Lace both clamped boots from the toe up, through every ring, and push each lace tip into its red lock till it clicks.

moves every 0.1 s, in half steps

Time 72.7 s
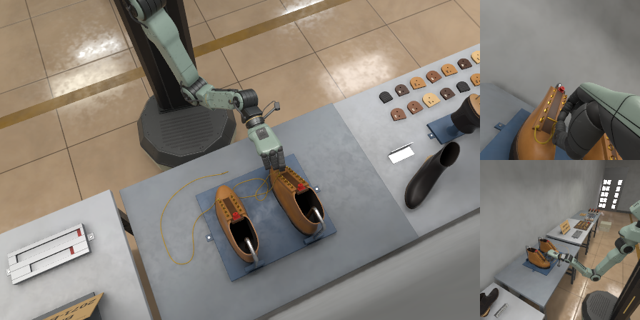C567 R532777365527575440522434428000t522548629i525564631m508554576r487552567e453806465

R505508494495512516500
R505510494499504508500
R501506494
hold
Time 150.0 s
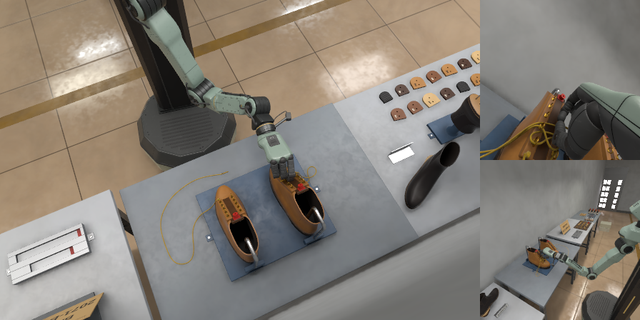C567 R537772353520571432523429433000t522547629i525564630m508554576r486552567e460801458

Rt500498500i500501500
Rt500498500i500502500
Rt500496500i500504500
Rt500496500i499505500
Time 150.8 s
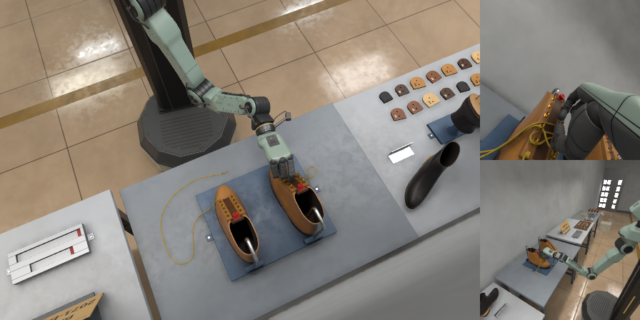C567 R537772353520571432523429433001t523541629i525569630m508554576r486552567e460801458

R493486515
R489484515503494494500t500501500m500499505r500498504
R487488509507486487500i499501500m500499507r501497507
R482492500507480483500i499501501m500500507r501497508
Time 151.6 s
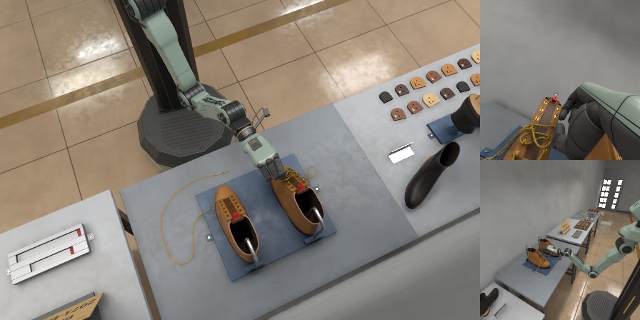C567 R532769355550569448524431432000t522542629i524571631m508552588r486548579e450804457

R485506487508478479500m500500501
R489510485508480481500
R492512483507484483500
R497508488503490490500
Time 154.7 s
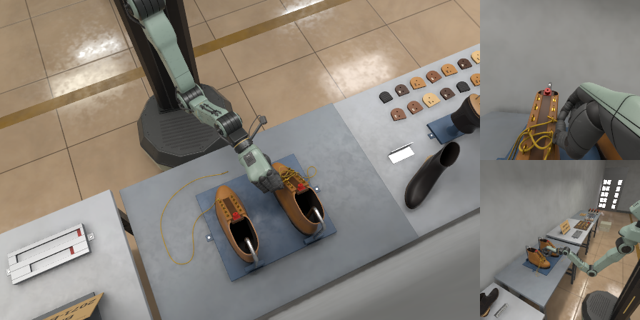C567 R532775351563568464507449415000t523548628i525564631m508552586r486548576e449803453

R486504497m500500496r500500496
R478502496t500504498i501495498m500500496r500500497
R476498496t500502499i500497499m500500496r500501497
R474488498m500500496r500501497
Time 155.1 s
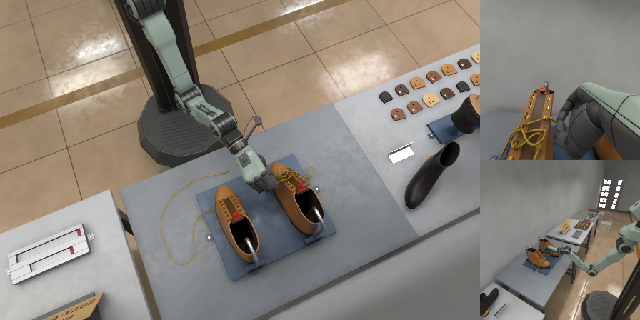C567 R528775350563568464507448415000t523548629i525564631m508552581r486549572e447804453

R472478502i500497498m500501497r500501498
R473468508m500501499r500501499
R477466512
R487478507
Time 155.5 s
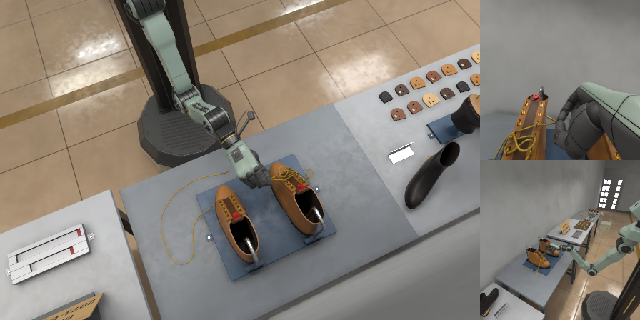C567 R522768352563568464507448415000t523548629i525564631m508553579r486550571e446804452

R496492502
hold
hold
R496474496498500502500
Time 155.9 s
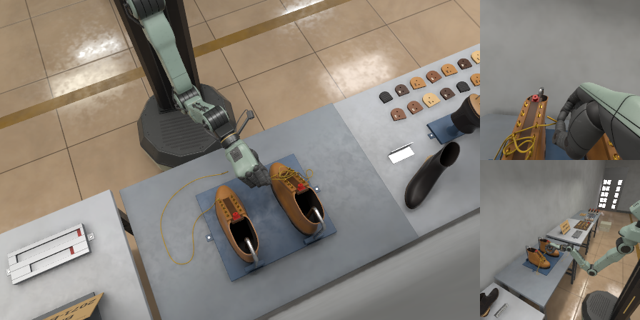C567 R522768352563568464507448415000t523548629i525564631m508553579r486550571e446803452

R493444493496498502500
R491424491494496504500t500503498
R489412491492496505500
R487402491492496505500
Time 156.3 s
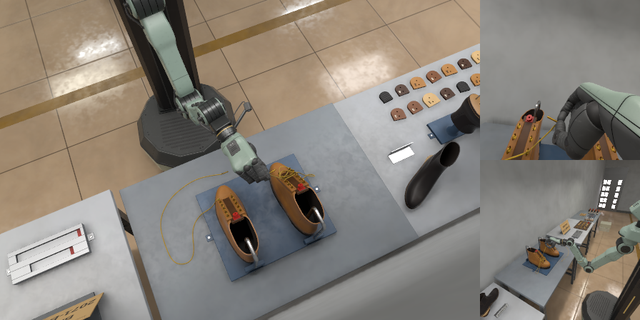C567 R520750350562568462511444418000t523548628i525564631m508553579r486550571e450798443

R487398489492496505500t500503499
R487396489490494505500
R487398489490494505500
R487398489492496505500
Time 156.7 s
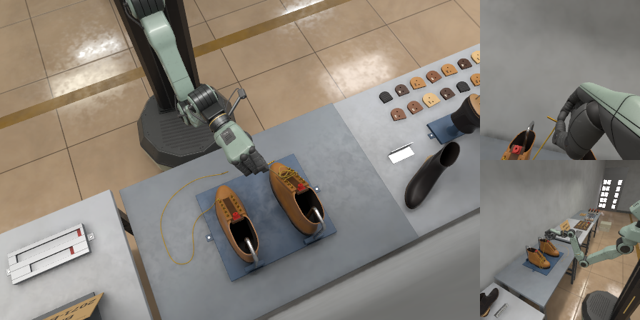C567 R517727347561568459516439422000t523548629i525564631m508553579r486550571e454786429

R489398489492496505500
R489398489490494505500
R487398489490494505500
R487398489490496505500
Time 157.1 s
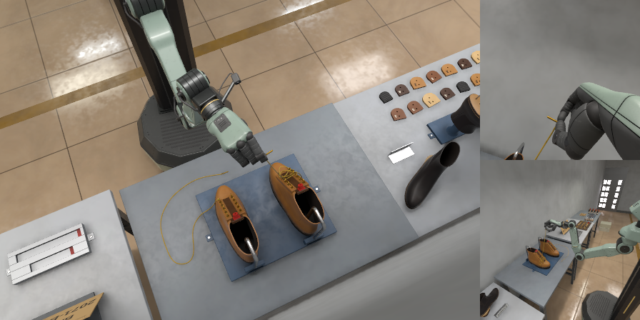C567 R514704344560568457522435427000t523548629i525564631m508553579r486550571e457770416

R487398489490496505500
R487400489490496503500
R487402489492496503500
R489410491492496505500
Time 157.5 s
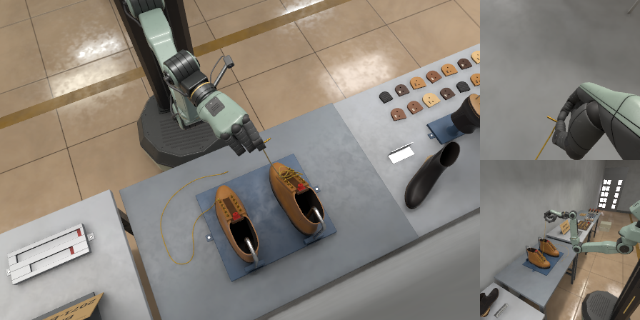C567 R511682342559567455526431432000t523548629i525564631m508553579r486550571e458751406

R489422493492496505500
R494438495494496503500
R494452495496498500500
R496474498
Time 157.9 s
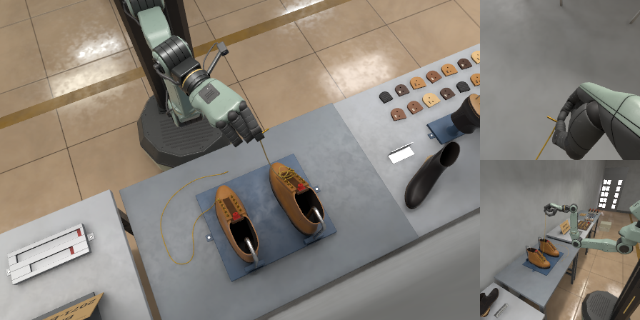C567 R510669341559567454529430435000t523548629i525564631m508553579r486550571e457738401

hold
hold
R500500500498500500500
hold
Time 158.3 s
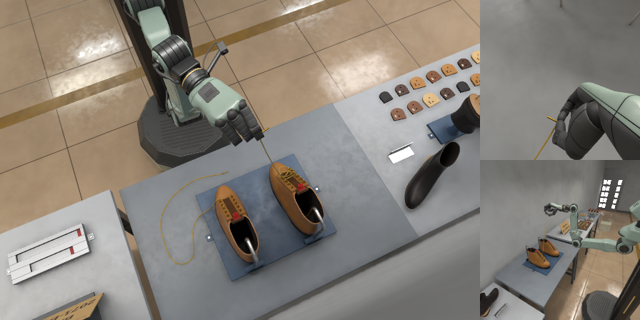C567 R510669341559566453529429436000t523548629i525564631m508553579r486550571e457738401

R500500500
hold
hold
hold
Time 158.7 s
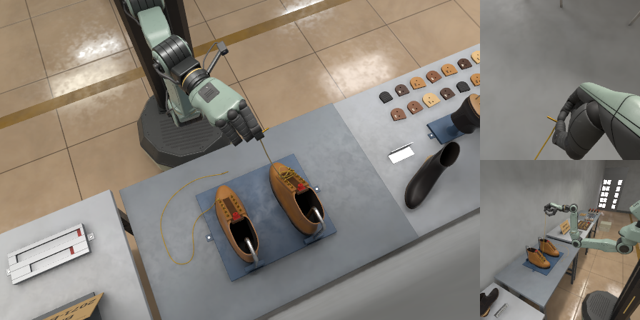C567 R510669341559566453529429436000t523548629i525564631m508553579r486550571e457738401

hold
hold
hold
hold
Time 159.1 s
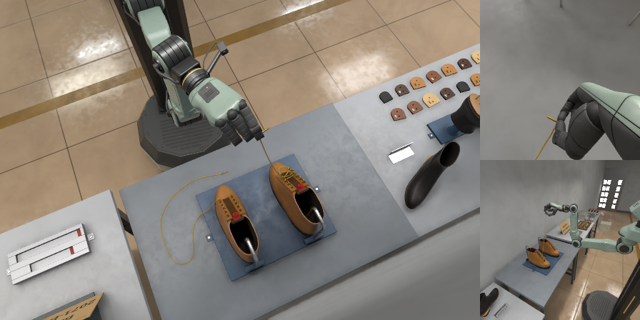C567 R510669341559566453529429436000t523548629i525564631m508553579r486550571e457738401

hold
hold
hold
hold
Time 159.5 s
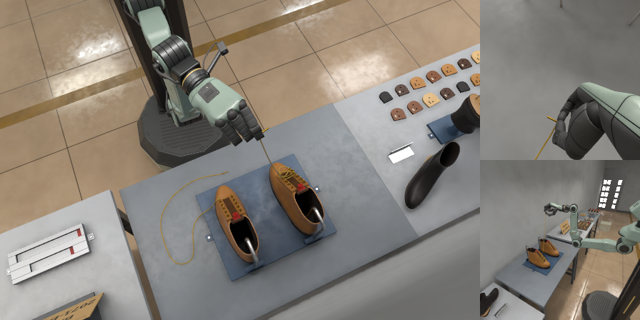C567 R510669341559566453529429436000t523548629i525564631m508553579r486550571e457738401

hold
hold
hold
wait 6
R502520500500502502500
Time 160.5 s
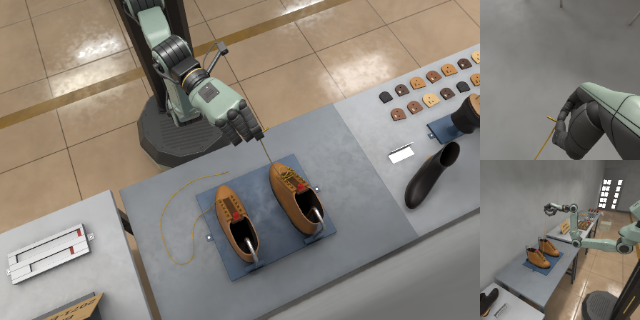C567 R510670341558566453529429436000t523548629i525564631m508553579r486550571e457738401

R506542501500504502500
R510560503498504504500
R510572505497506506500
R511588507499508506500
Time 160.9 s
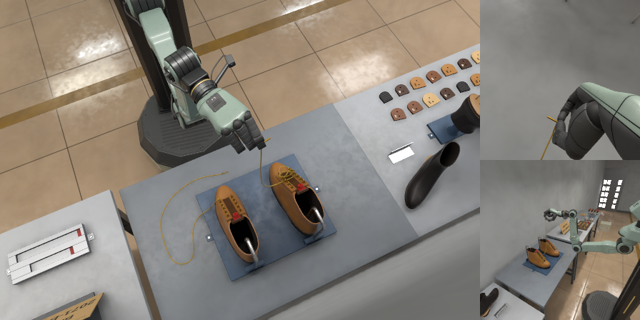C567 R511684341554568450529429436000t523548629i525564631m508553579r486550571e459749405

R513598507499508506500
R515600507497508508500
R515602507497510508500
R515604507499510506500
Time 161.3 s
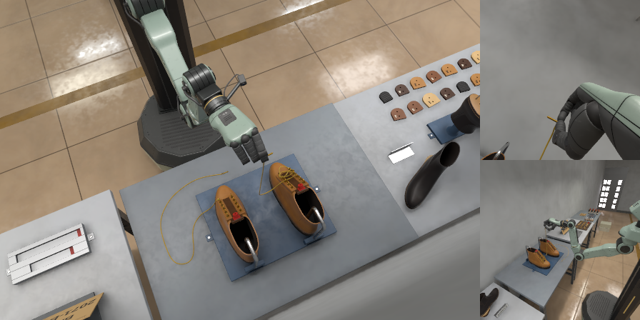C567 R514704342548569445528429435000t523548629i525564631m508553579r486550571e461768417

R515604507499508508500
R512602505497508508500
R512602505497508506500
R513604507499510506500
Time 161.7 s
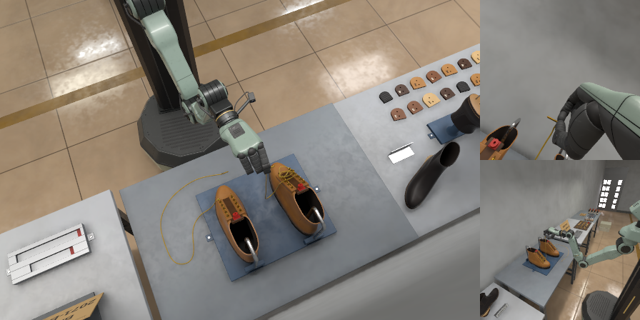C567 R517730344539570441527429435000t523548629i525564631m508553579r486550571e459784430

R515602507499510508500
R515602507497508508500
R515602507497508508500
R519592508497512508500
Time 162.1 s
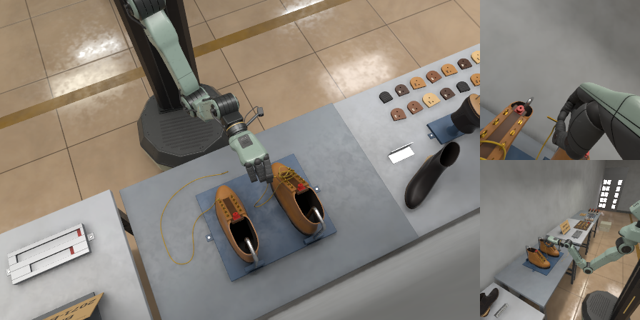C567 R520753345531571437527430434000t523548629i525564631m508553579r486550571e456796444

R529574514497514508500
R544550520495518512500
R552530524493520515500
R551516528495516512500t500504498i501496498m500500499r500501499
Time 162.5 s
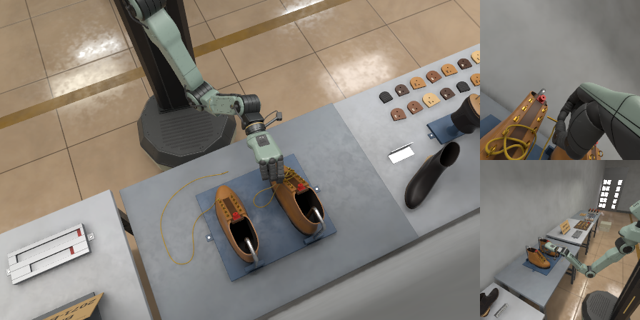C567 R529763349515570431525429434000t523548629i525564631m508553579r486550571e460799453

R541512531497512508500t500505498i501495498m500500498r500501498
R527516530498508504500t500505497i501495497r500501498
R518520527m500501498r500501498
R514520519t500504498i501496498
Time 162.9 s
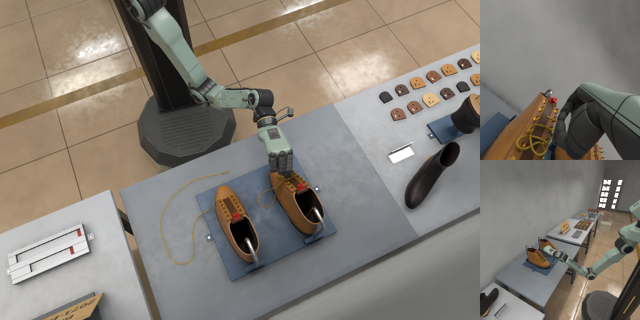C567 R534767355510570429523429433000t523548629i525564631m508554577r486551568e464799458

R511518509t500503498i501497498r500500501
R508516499m500499502
R505514494r500499502
Rm500499502
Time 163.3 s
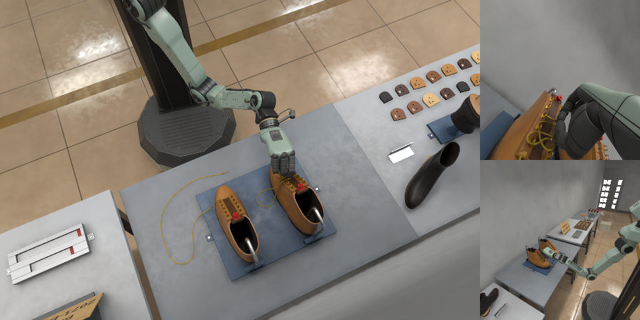C567 R536770355510570429523429433000t523548629i525564631m508553578r486551570e463800459

hold
hold
R500500498500500502500
R502502498
R506502499500500502500
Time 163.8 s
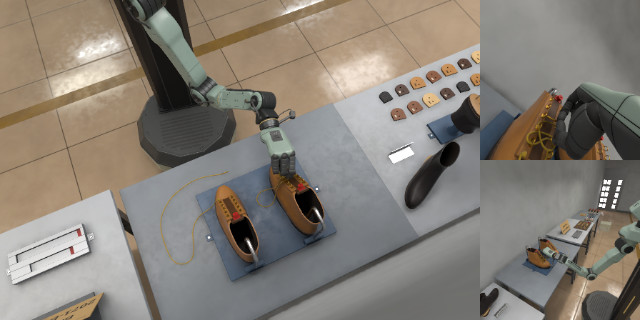C567 R536770355509570429524429433000t522548629i525564631m508553579r486551570e463800459

R510502501
R510504501502496496500
R510504499503490490500
R508504497503486486500
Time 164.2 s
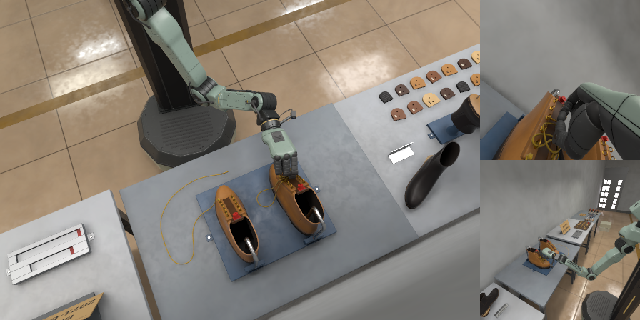C567 R539771355514571431524430433000t523548629i525564631m508553579r486551570e463800459

R508506499505484484500
R508506499507482483500
R508504497507480483500
R506504499507482483500
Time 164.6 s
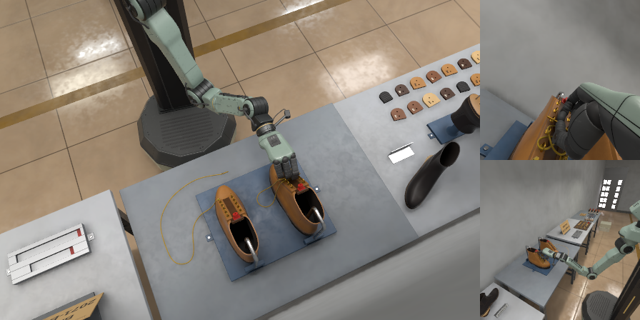C567 R541772355532571437525429433000t523548629i525564631m508553579r486551570e459801458

R506504501505484484500m500500501r500500501
R504502500503490490500
hold
hold
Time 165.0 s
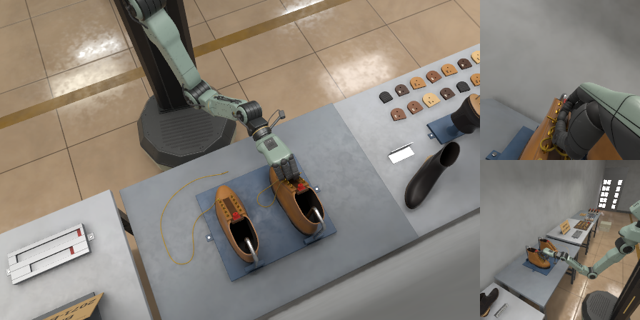C567 R543773355542570441524429433000t522548629i525564631m508553580r486551571e456802458

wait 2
Rt500502499i500498499m500500501r500499501
Rt500499499i500501499m500499504r500499504
Rt500496500i499505500m500500507r500498507
Rt500495500i499506500r500499507
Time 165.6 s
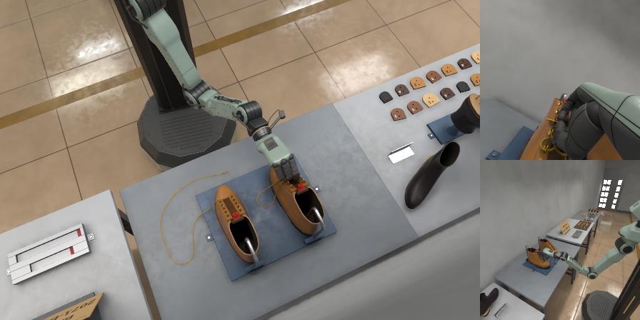C567 R543773355542570441524429433000t522546628i525567630m508552585r486549576e456802458

Rm500502504
Rm500500503
Rm500500502
hold
R496496502m500500501
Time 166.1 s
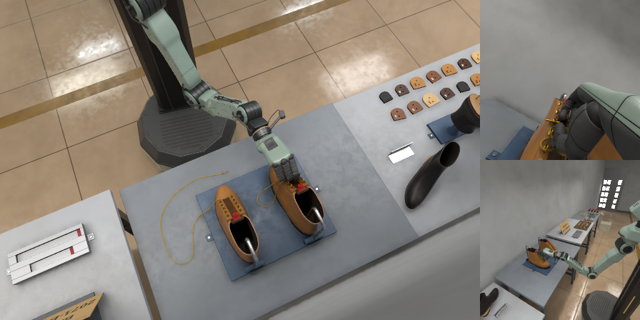C567 R543773355542570441524429433000t522543628i524570631m508553589r486549579e456802458

R493490507
R489486511
R487484511
R489488509
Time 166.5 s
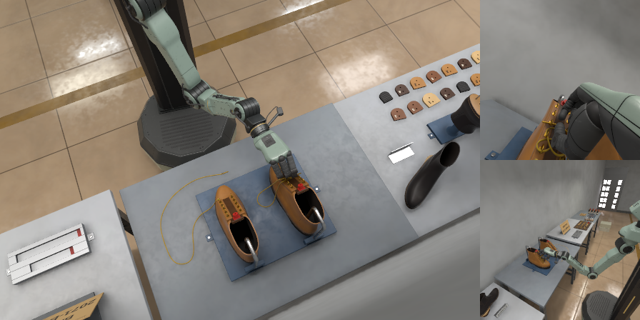C567 R540770357542569441524429433000t522543628i524570631m508553589r486549579e456803458

hold
hold
hold
R508500503497508512500
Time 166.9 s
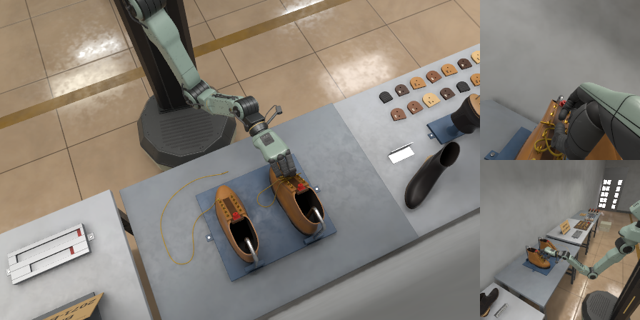C567 R540770358542570441524429433000t522543628i524570631m508553589r486549579e456803458

R517500509494516523500
R523500512494520527500
R523500510494520527500
R521500510492518527500
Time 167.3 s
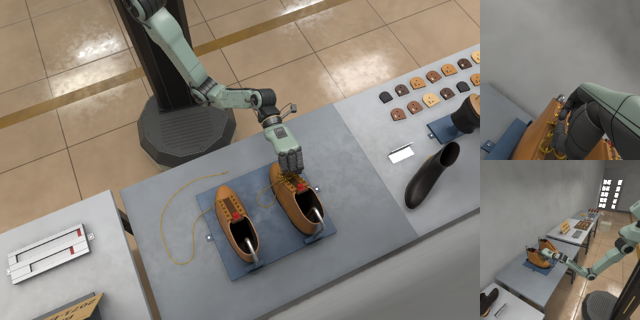C567 R543770360517572433529432433000t522543628i524570631m508553589r486549579e464799459

R519502510492518527500
R521502508494520525500
R523504508494518525500
R518508500494514521500
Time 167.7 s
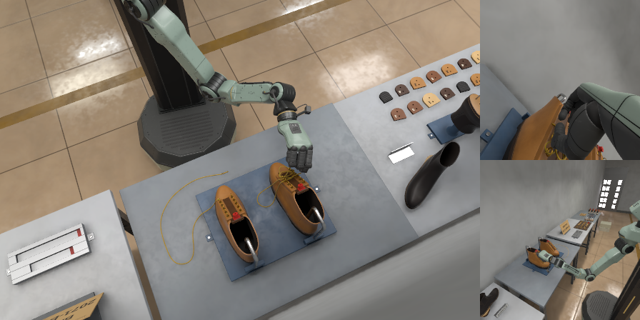C567 R547770361496570429532434432000t522543628i524570631m508553589r486549579e473795460

R514512495497510512500
R508510495499504506500
hold
hold
hold
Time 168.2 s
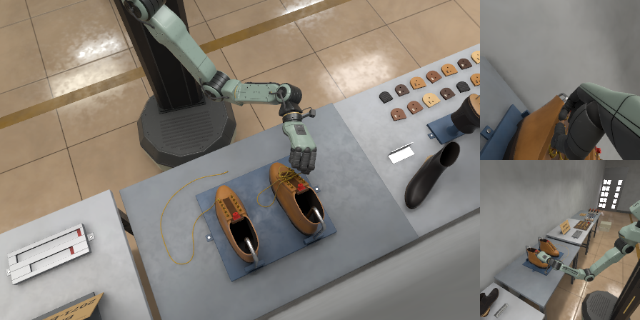C567 R548772360488568428533434432000t522543628i524570631m508553589r486549579e476793460

R496504496504488496500
R493508493503480492500
R493508491501486494500
R497508492502494498500
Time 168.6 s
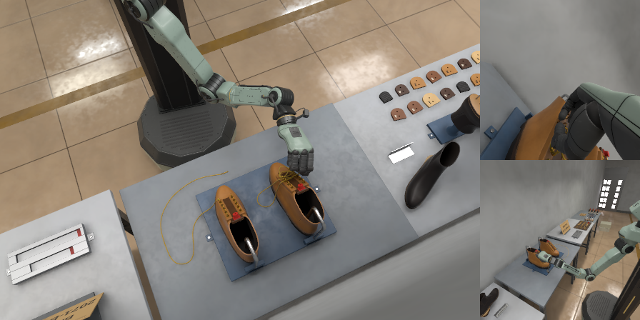C567 R547773359498570429537434434000t522543628i524570631m508553589r486549579e471795460

hold
hold
hold
hold
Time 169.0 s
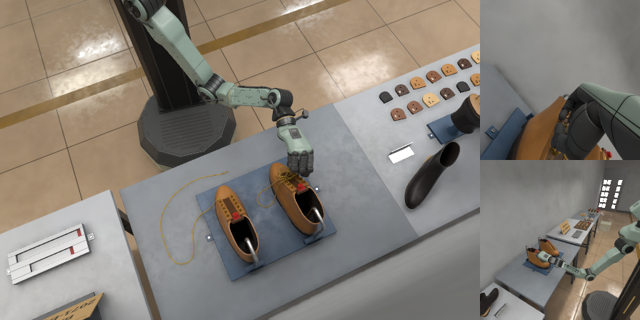C567 R548774359498570429537434434000t522543628i524570631m508553589r486549579e471796459

Rt500503500i500497500
Rt500505500i501495500
hold
Rt500504500i501495500
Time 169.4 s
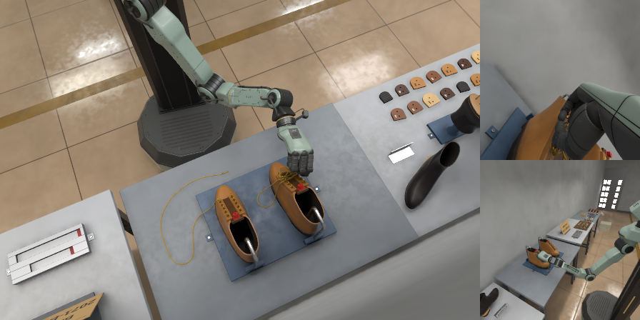C567 R548774359498570429537434434000t522547628i525566631m508553589r486549579e471796459

Rt500503500
Rt500499500i500499500
R504500500t500501498i500497497m500500499r500500499
R512500501t501504497i501495496m500500496r500500496
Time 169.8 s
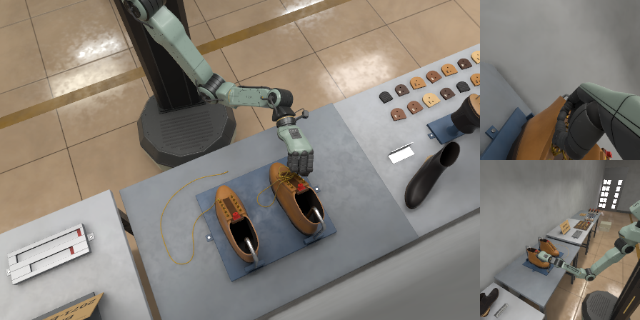C567 R548774359498570429537434434000t522547628i525564631m508553589r486549579e471795459

R518500504t501506497
R521500508i501495497m500500496r500500496
R517494513m500500496r500500497
R516486519m500500496r500501497
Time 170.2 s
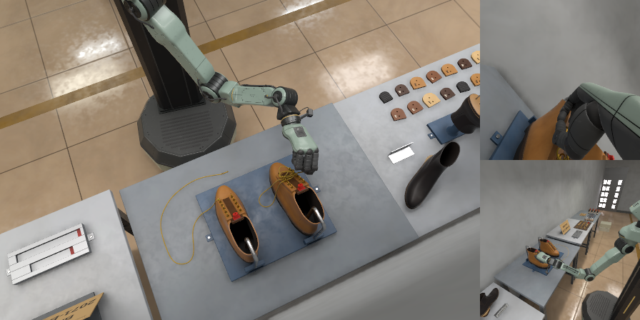C567 R552774360498570429537434434000t522548628i525564630m508553584r486549574e474794460

R512474525m500500496r500501497
R510462527m500500496r500501497
R510448523
R515434515498502500500m500500497r500501497
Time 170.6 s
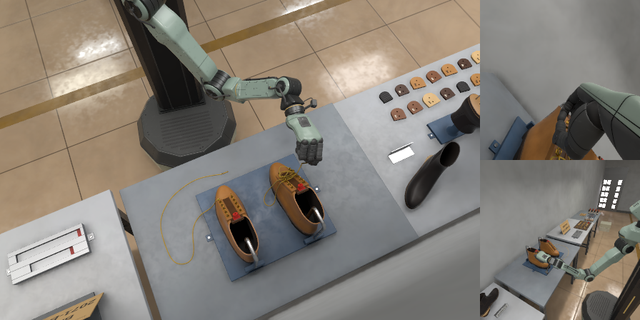C567 R555765366499570429537434435000t522548628i525564630m508553579r486550570e478792461

R523422508498502498500
R527412506498502498500m500501497r500501498
R529406506498502498500
R529404506498504498500
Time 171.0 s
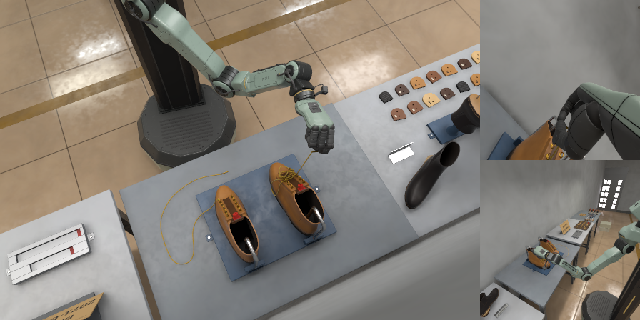C567 R560749367498569428536433435000t522548628i525564630m508554576r486551568e488781458

R529402506
R528402504498502498500
R528404504498502498500
R531404505498502498500
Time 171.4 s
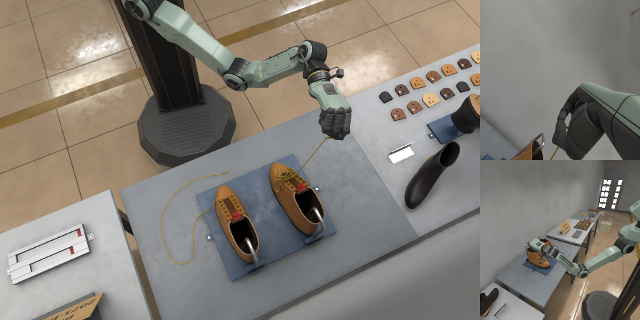C567 R566727368497568427533432435000t522548628i525564630m508554575r486551568e499766455

R531404505498502498500
R529404506498502496500
R527412506498502496500
R522422504498502498500
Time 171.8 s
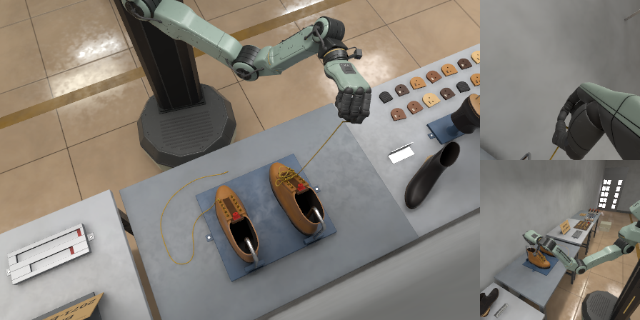C567 R573704369497567426530430435000t522548628i525564630m508554575r486551568e508749454

R518434502
R516448503498502498500
R510466501
hold
